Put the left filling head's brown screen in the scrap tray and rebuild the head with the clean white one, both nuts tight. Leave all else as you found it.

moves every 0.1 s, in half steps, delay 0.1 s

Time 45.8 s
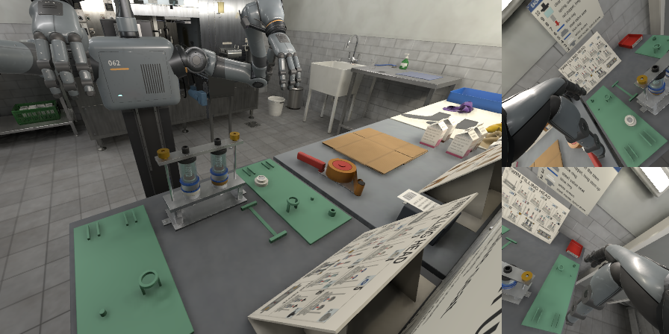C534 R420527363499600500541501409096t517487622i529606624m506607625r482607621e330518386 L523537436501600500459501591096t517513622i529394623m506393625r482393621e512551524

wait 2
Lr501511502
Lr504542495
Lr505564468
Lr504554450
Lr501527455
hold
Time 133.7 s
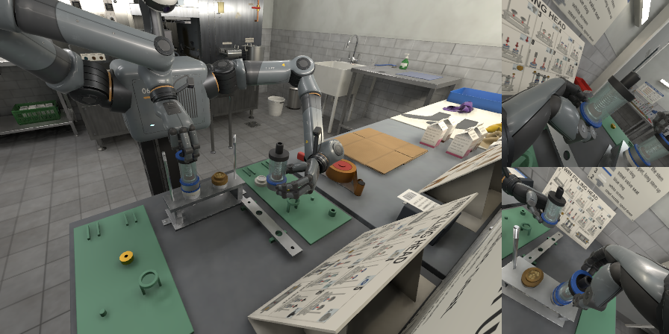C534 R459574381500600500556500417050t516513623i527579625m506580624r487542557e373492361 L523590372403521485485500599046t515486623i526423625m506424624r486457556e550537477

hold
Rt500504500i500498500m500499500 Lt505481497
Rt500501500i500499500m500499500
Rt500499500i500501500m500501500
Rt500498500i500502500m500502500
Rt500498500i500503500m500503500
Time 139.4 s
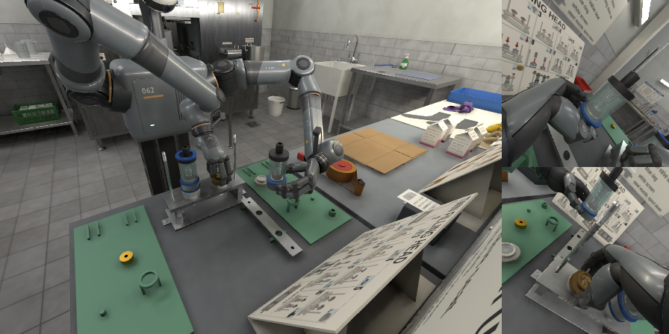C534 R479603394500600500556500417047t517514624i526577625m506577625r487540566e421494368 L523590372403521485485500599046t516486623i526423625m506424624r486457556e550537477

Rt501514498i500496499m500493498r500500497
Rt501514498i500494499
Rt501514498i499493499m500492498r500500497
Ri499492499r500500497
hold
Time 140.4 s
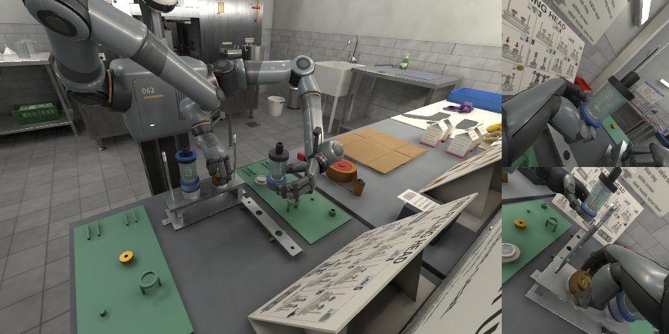C534 R479602394500600500556500417045t517516623i526577624m506576624r487540559e420494368 L523590372403521485485500599046t516486623i526423625m506424624r486457556e550537477

R500456502r500501499
R502436500
R503424496
R508434475r500501499e446482495
R517454450
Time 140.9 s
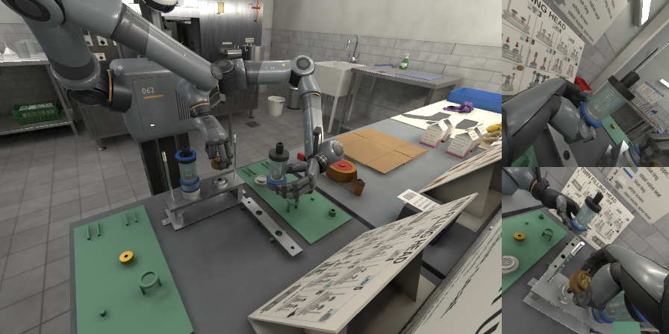C534 R479587393500600500556500417045t517516623i526577624m506576624r487541558e410489368 L523590372403521485485500599046t516486623i526423625m506424624r486457556e550537477

R523474425
R527490405
R523496394500502500500
R513498393e464520473
R496500394496504497500
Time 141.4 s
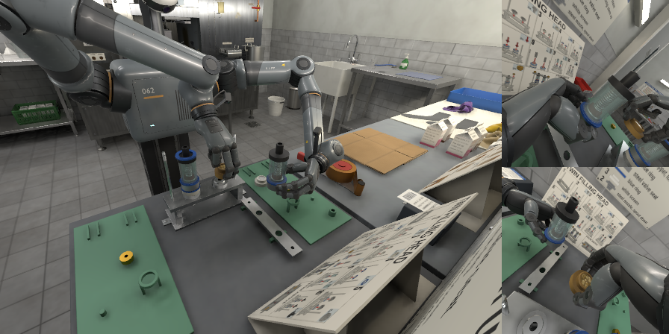C534 R485582370500600500555500417045t517516623i526577624m506576624r487542557e399492361 L523590372403521485485500599046t516486623i526423625m506424624r486457556e550537477

R484502396
R471506398496506497500
R463508398495506495500
R458508401495506495500
R458508401494506497500e451516491
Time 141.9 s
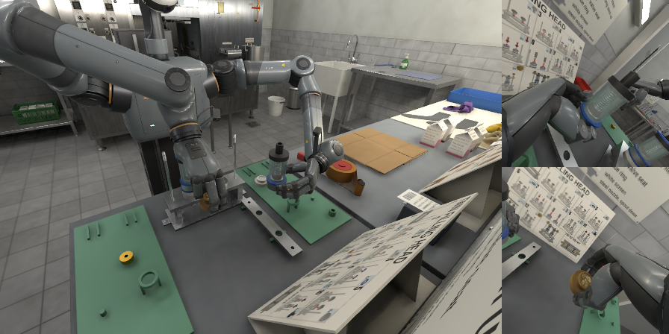C534 R478584342503600497552496414045t517516623i526577624m506576624r487542557e386498355 L523590372403521485485500599046t516486623i526423625m506424624r486457556e550537477

R460508402494508497500
R460506402495508495500
R459508399495506495500
R459508399494506497500
R458508401494506497500
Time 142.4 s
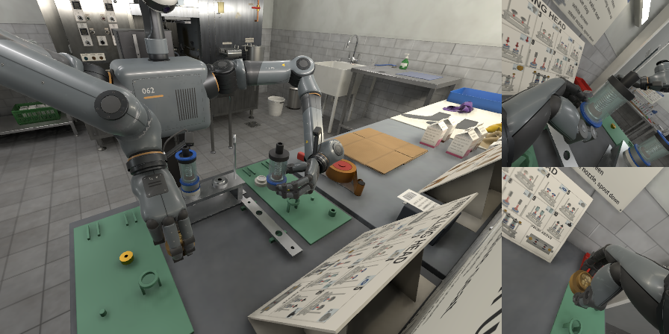C534 R467586315506600493546491412045t517516623i526577624m506576624r487542557e373503352 L523590372403521485485500599046t516486623i526423625m506424624r486457556e550537477

R462508402497506495500e483518495
R469512399497506495500
R479514399494506497500
R499520400496506497500
R521524402
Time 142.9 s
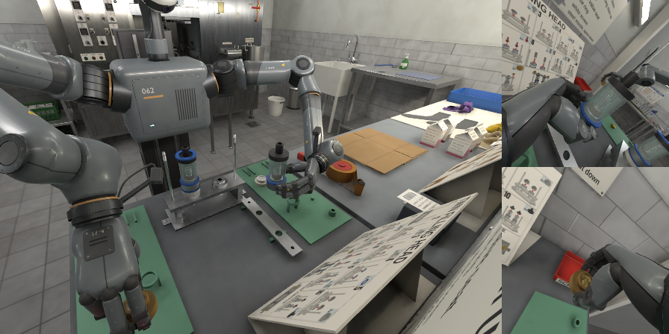C534 R459590287508599489541487410045t517516623i526577624m506576624r487542557e370509350 L523590372403521485485500599046t516486623i526423625m506424624r486457556e550538477

R541530408
R552534414
R556534423
R553536432
R537548454
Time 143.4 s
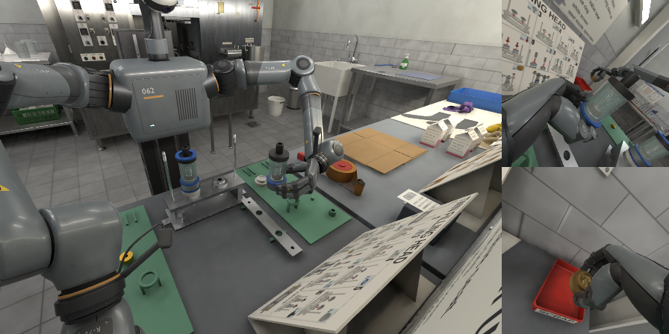C534 R470599263507599489540487409045t517516623i526577624m506576624r487542557e387524342 L523590372403521485485500599046t516486623i526423625m506424624r486457556e550537477

R520560477
R509552493
R504534501
R500516502
hold
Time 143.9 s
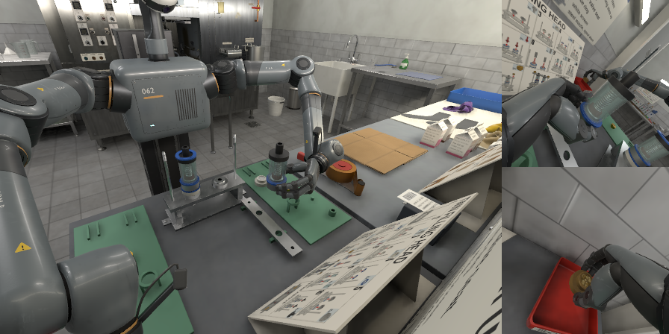C534 R474611258508599488540486409045t517516623i526577624m506576624r487542557e397536341 L523590372403521485485500599046t516486623i526423625m506424624r486457556e550538477

hold
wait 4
R502498502
hold
R500498500
hold
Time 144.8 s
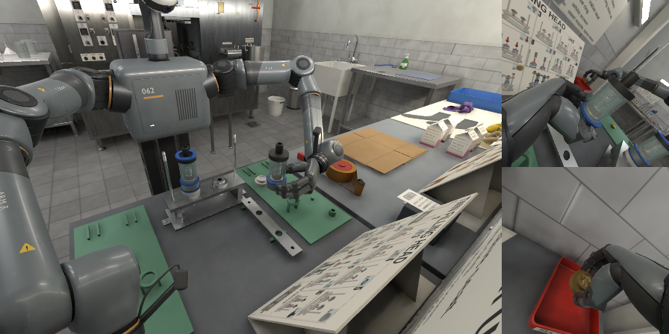C534 R474611258508599488540485409045t517516623i526577624m506576624r487542557e397537341 L523590372403521485485500599046t516486623i526423625m506424624r486457556e550538477

hold
R496506499
R494514497498500498500
R494526497
R494534497
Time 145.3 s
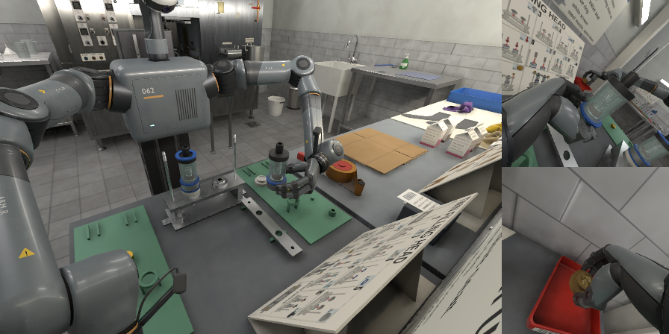C534 R473613258509599487540485410045t517516623i526577624m506576624r487542557e397538341 L523590372403521485485500599046t516486623i526423625m506424624r486457556e550538477

R498536500
R500534500
R500528500
R500520502
R498510502
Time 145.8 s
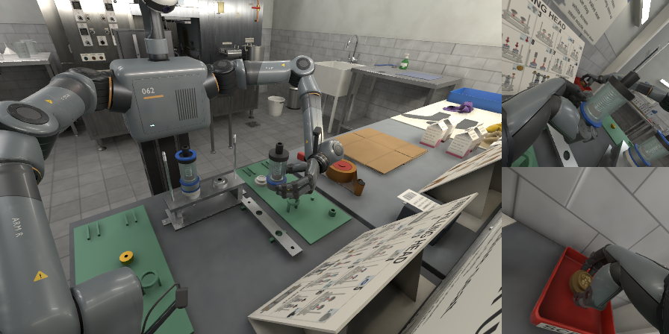C534 R473622257509599487540485410045t517516623i526577624m506576624r487542557e399544341 L523590372403521485485500599046t516486623i526423625m506424624r486457556e550538477

hold
R500498500
hold
hold
Rt501510499i500495500m500495499r500501500
Rt500503500i500498500m500498500
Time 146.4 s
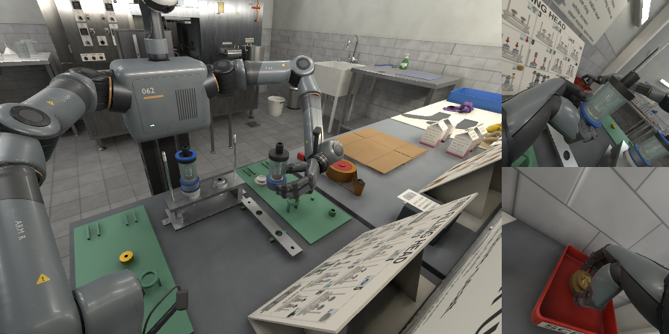C534 R473623257509599487540485410045t517516623i526577624m506576624r487542557e399545341 L523590372403521485485500599046t516486623i526423625m506424624r486457556e550538477

Rt500499500i500501500m500501500r500499500
Rt500499500i500501500m500501500r500499500
Rt500499500i500502500m500502500
Rt500498500i500503500m500502500
Rt500496500i500504500m500504500
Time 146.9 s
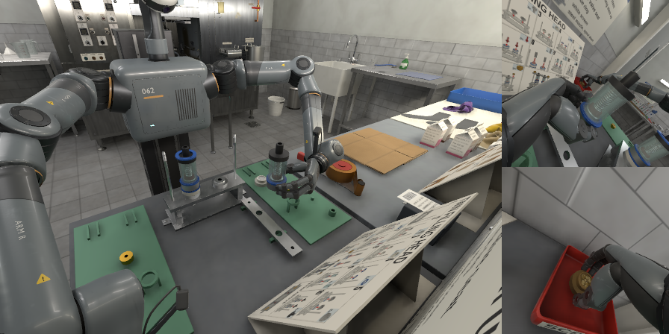C534 R473623257509599487540485410048t517514624i526579625m506578625r487542557e399545341 L523590372403521485485500599046t516486623i526423625m506424624r486457556e550538477

Rt500497500i500503500m500504500r500500502
Rr500499505
Rr500499505
Rr500499506
Rr500500505
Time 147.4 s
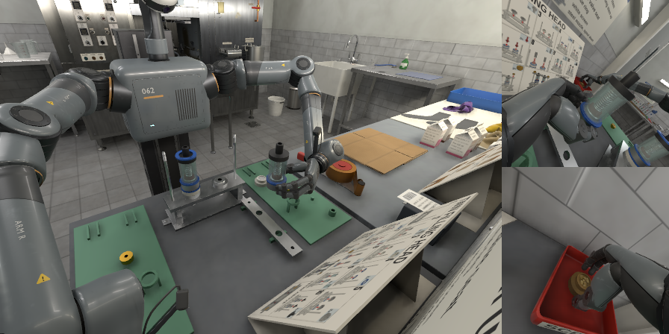C534 R473623257509599487540484410055t517511624i527582625m506582625r487541561e399545341 L523590372403521485485500599046t516486623i526423625m506424624r486457556e550538477

Rt500501500r500500504
hold
hold
Rr500500501
Re498504500
Re492514499
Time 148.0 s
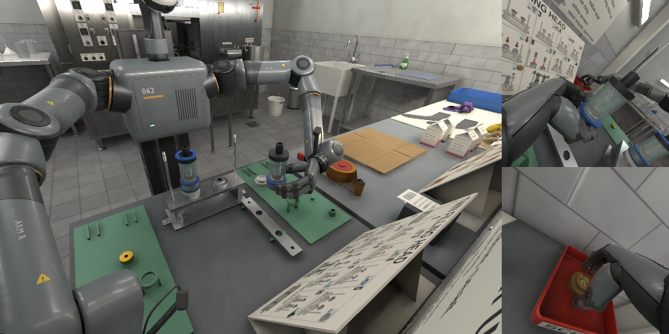C534 R473623257509599487540485410055t517511624i527582625m506582625r487540566e399545341 L523590372403521485485500599046t516486623i526423625m506424624r486457556e550538477

Re486520500
Re486522500
Re488522500
Re488526500
R498498500t500498500i500502500m500502500e487522502
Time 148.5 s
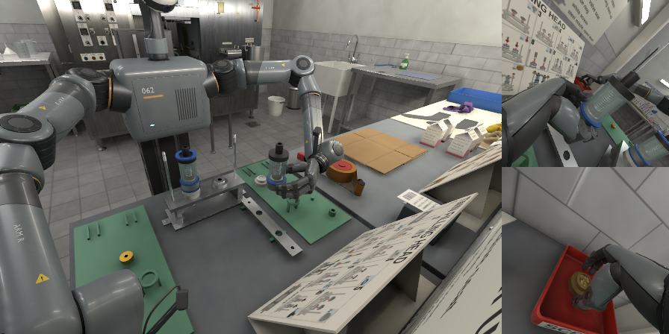C534 R473623257509599487540485410055t517511624i527582625m506582625r487540567e397549341 L523590372403521485485500599046t516486623i526423625m506424624r486457556e550537477

R496488501t500495500i500505500m500505500e486508500
R495472503
R494452509t500497500
R495432515
R494426532
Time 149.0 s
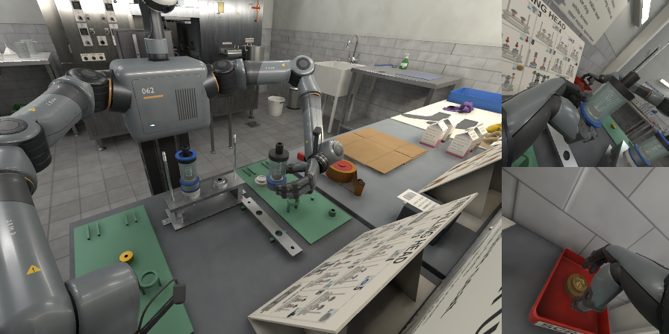C534 R472618258509599487540484410064t517507624i527587625m506587625r487540567e392549340 L523590372403521485485500599046t516486623i526423625m506424624r486457556e550537477

R493432552502498502500
R494440572
R496446591504496503500
R497450599506494503500
R497452599505494505500
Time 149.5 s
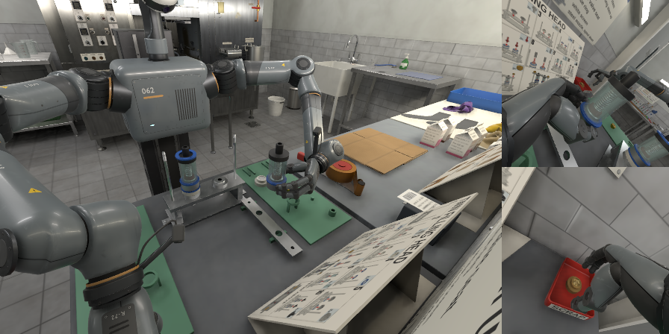C534 R472601273508599488541485410064t517507624i527587625m506587625r487540567e380536341 L523590372403521485485500599046t516486623i526423625m506424624r486457556e550537477

R497452601505494505500
R499452601505494505500
R499452601
R497452601506496503500
R497452601506494503500
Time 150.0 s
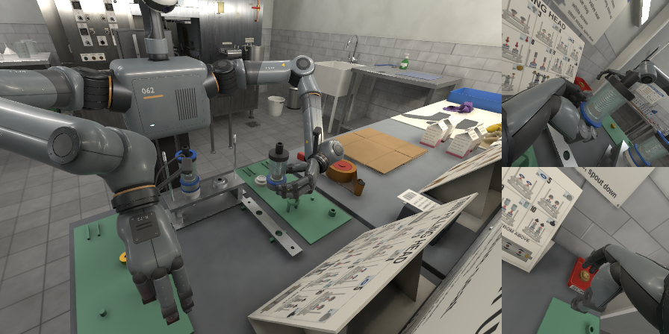C534 R471588300506599491546490412064t517507624i527587625m506587625r487540567e371527344 L523590372403521485485500599046t516486623i526423625m506424624r486457556e550537477

R497452601505494505500
R497452601505494505500
R499452601506494503500
R499452601506494503500
R499452601505494505500
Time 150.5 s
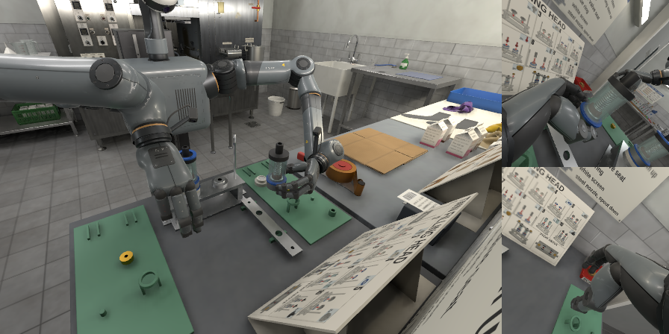C534 R471575327504600495550494414064t517507624i527587625m506587625r487540567e367520346 L523590372403521485485500599046t516486623i526423625m506424624r486457556e550537477

R501454600505496505500e517468507
R502456602506496503500e525468506
R508462605504496503500e536470504
R514468604504496503500e550470503
R523476603504496503500
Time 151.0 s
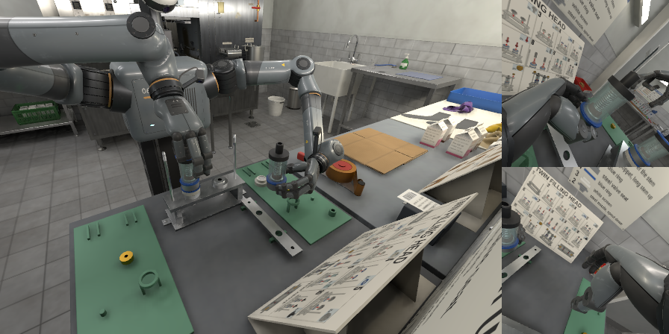C534 R472563354501600499554498416064t517507624i527587625m506587625r487540567e372512348 L523590372403521485485500599046t516486623i526423625m506424624r486457556e550537477

R530482605
R537488604
R541492603e593464526
R543496601e595462537
R545498601e596468541
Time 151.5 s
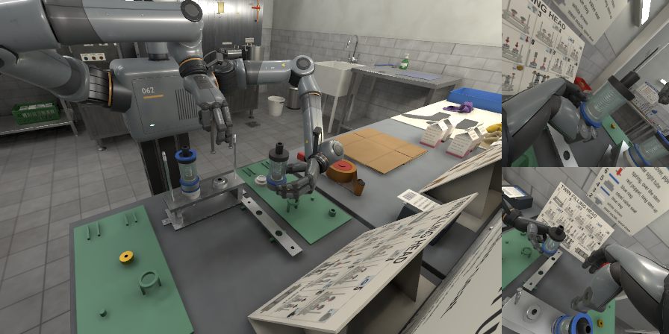C534 R481558381500600500555500417064t517507624i527587625m506587625r487540567e394504351 L523590372403521485485500599046t516486623i526423625m506424624r486457556e550537477

R551504594
R560510588
R572518578
R581524569
R583536559
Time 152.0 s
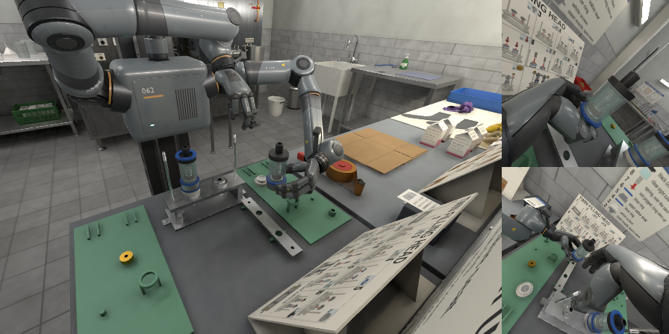C534 R497560405500600500555500417064t517507624i527587625m506587625r487540567e421499364 L523590372403521485485500599046t516486623i526423625m506424624r486457556e550537477

R578548552
R562568539
R544588528
R522600514
R505606505
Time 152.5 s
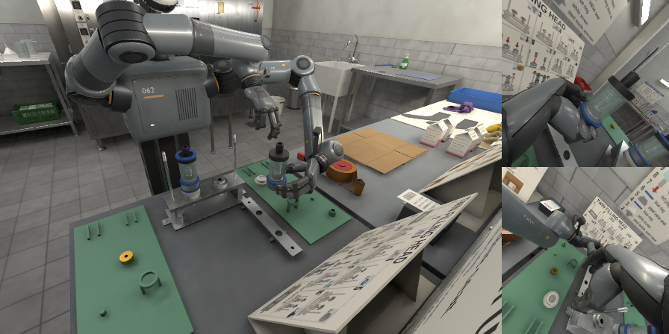C534 R516576418499600499555500417064t517507624i527587625m506587625r487540567e441507378 L523590372403521485485500599046t516486623i526423625m506424624r486457556e550537477

R498608500
R498608500
R498602502e522560500
R498592502
R498566502
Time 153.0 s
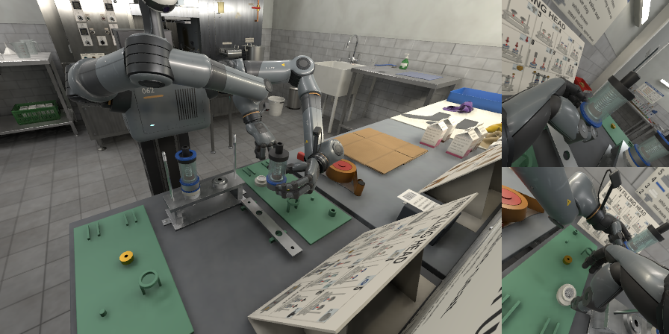C534 R516605419500600500555500417064t517507624i527587625m506587625r487540567e448520379 L523590372403521485485500599046t516486623i526423625m506424624r486457556e550537477

R498540500500500500500
R498518500
hold
hold
R500498502
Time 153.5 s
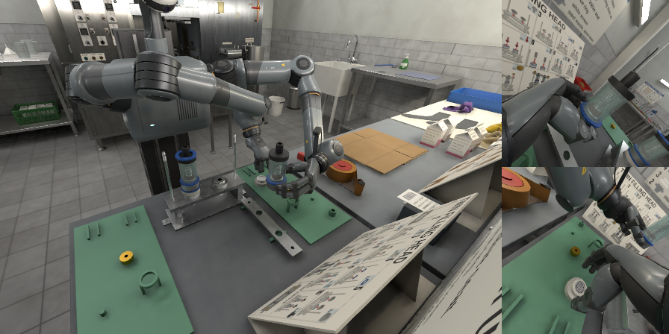C534 R516615419500600500555500417064t517507624i527587625m506587625r487540567e450526380 L523590372403521485485500599046t516486623i526423625m506424624r486457556e550537477

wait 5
R498500500
hold
hold
R492508499
R487516496
R489526496
R496530497
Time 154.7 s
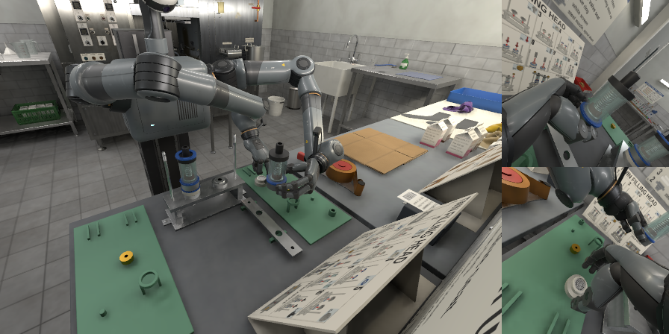C534 R515618418500600500555500417064t517507624i527587625m506587625r487540567e450527380 L523590372403521485485500599046t516486623i526423625m506424624r486457556e550537477

R500530500
R500524500
R498512500
hold
hold
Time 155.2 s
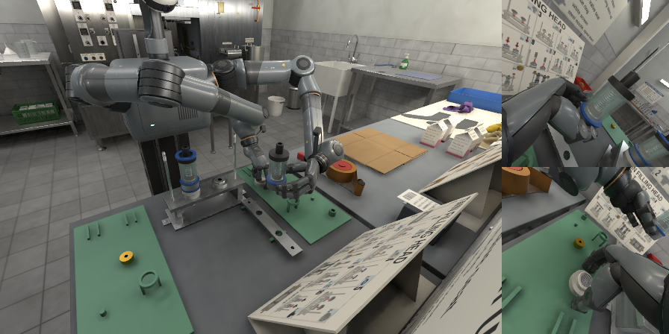C534 R514624418500600500555500417064t517507624i527587625m506587625r487540567e451530380 L523590372403521485485500599046t516486623i526423625m506424624r486457556e550537477

Rt500505500i500495500m500495500
hold
Rt500505500m500495500
Rt500504500i500495500m500495500
Rt500504500i500495500m500495500
Rt500504500i500495500m500495500
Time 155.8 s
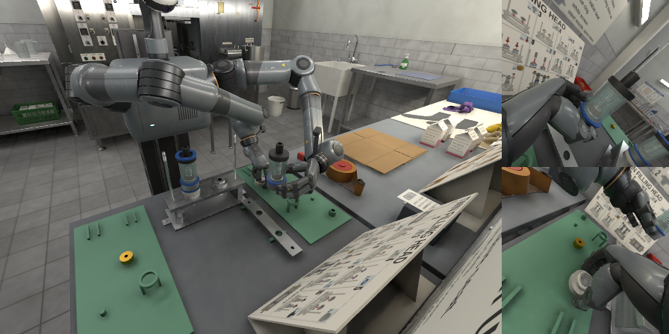C534 R514623418500600500555500417054t517512624i527582625m506582625r487540567e451530380 L523590372403521485485500599046t516486623i526423625m506424624r486457556e550537477

Rt500504500i500495500m500495500
Rt500499500i500499500m500495500
Rt500499500m500499500
Rt500505500i500498500m500499500r500500499
Rt501510499i500496499m500498499r500500497
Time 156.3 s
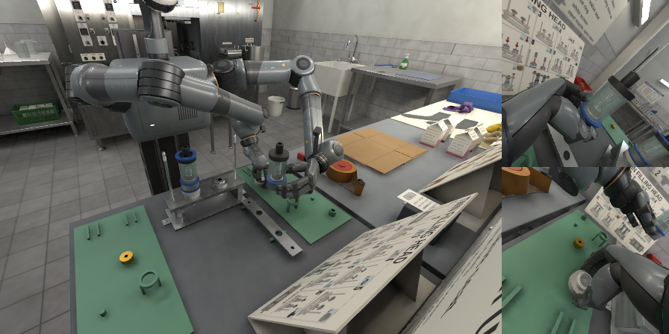C534 R514623418500600500555500417048t517512624i526578625m506576625r487540567e451530380 L523590372403521485485500599046t516486623i526423625m506424624r486457556e550537477

Rt501513498i500495499m500496498
Rr500500497 Lt502482498i500511498
Ri499493500m500494499r500500497
Ri499493499r500500497
Rt500510499r500500497
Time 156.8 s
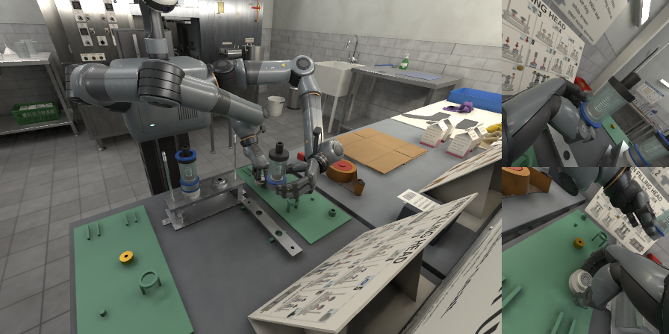C534 R514623418500600500555500417045t517516623i526577625m506576624r487541562e451530380 L523590372403521485485500599046t515486624i526423625m506424624r486457556e550537477

Rr500500497 Lt505481497i500510498
hold
R500494502r500501497
R500482502
R498462500
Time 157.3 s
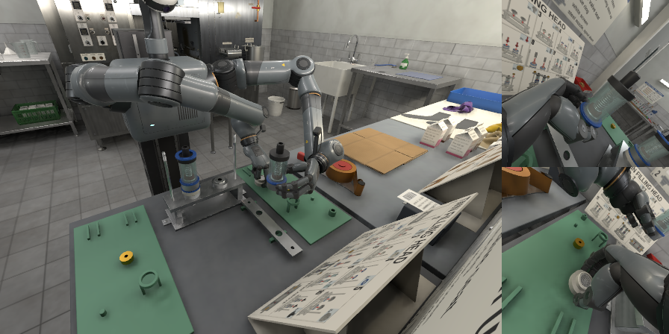C534 R514623418500600500555500417045t516515623i526576624m506575625r487541558e451530380 L523590372403521485485500599046t516486624i526423624m506424624r486457556e550537477

R498438500
R498416500t502512499r500501499
R498400500
R496394499
R496392497
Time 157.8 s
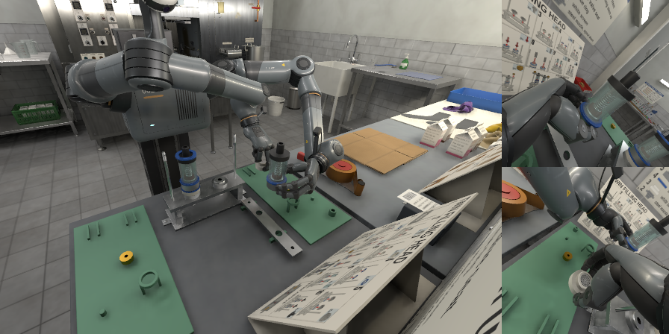C534 R514602418500600500555500417045t517515623i526576624m506575625r486542556e447520378 L523590372403521485485500599046t516486624i526423624m506424624r486457556e550537477

R495392495
R495392495
R491392492
R488394490
R473408481
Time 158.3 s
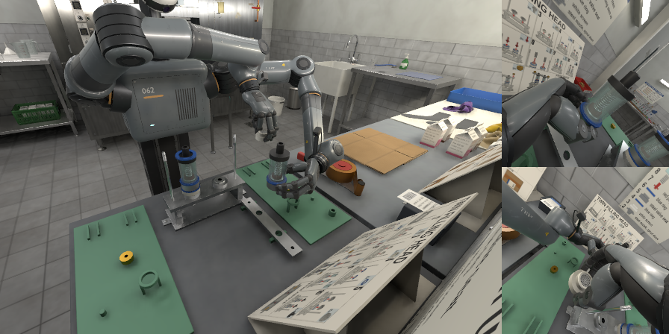C534 R513573416500600500555500417045t517515623i526577624m506575625r486542556e439507375 L523590372403521485485500599046t516486624i526423624m506424624r486457556e550537477

R451430469
R431456455
R416480445
R409496441
R408500443t500511499
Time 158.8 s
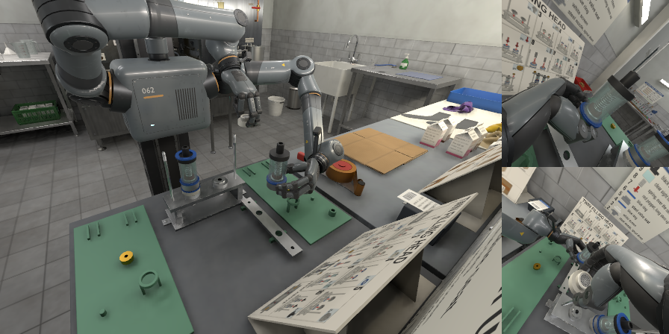C534 R497560405500600500555500417045t517515623i526577624m506575625r486542556e423500365 L523590372403521485485500599046t516486624i526423624m506424624r486457556e550537477

R420510449
R436528458
R458552472
R480578486
R494598497
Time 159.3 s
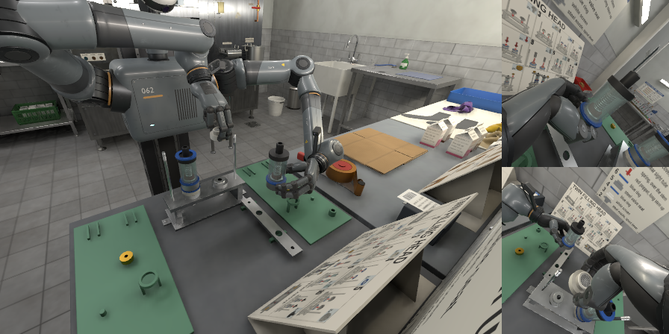C534 R479568395500600500555500417045t516515624i526576624m506575625r486542556e404503353 L523590372403521485485500599046t516486624i526423624m506424624r486457556e550537477

R498606500
R498598500
R496582499
R496562499
R498542500
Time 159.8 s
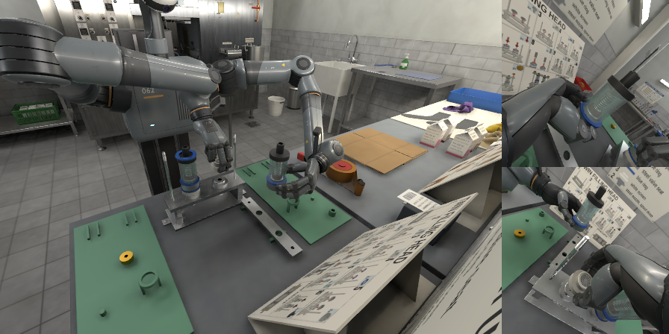C534 R479593394499600500555501417045t516515624i526576624m506575625r486542556e412513351 L523590372403521485485500599046t516486624i526423624m506424624r486457556e550537477

R500524500
hold
hold
hold
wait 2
R498508500
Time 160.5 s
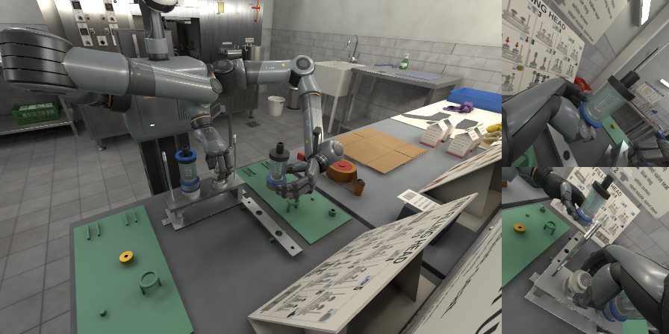C534 R479598394500600500555500417045t516515624i526576624m506575625r486542556e414516350 L523590372403521485485500599046t516486624i526423624m506424624r486457556e550537477

R496516499
R496518499
R498518500
R500516502
R500514502
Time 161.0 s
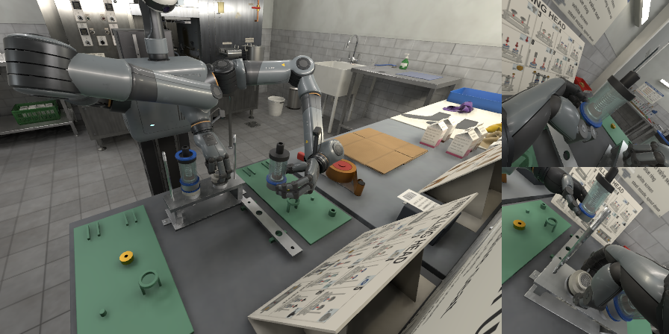C534 R478602394500600500555500417045t516515624i526576624m506575625r486542556e415518350 L523590372403521485485500599046t516486624i526423624m506424624r486457556e550537477

hold
hold
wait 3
Rt501506500i500497500m500498500
Rt500501500i500499500m500499500
Rt500499500i500501500m500501500
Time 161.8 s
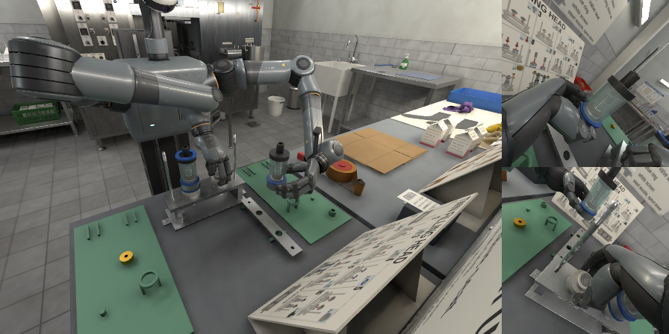C534 R478603394500600500555500417045t516515624i526577624m506575625r486542556e416519350 L523590372403521485485500599046t516486624i526423624m506424624r486457556e550537477

Rt500498500i500502500m500502500
Rt500498500i500502500m500503500
Rt500497500i500503500m500503500
Rt500497500i500503500m500504500r500500501
Rt500499500i500503500m500504500r500499505
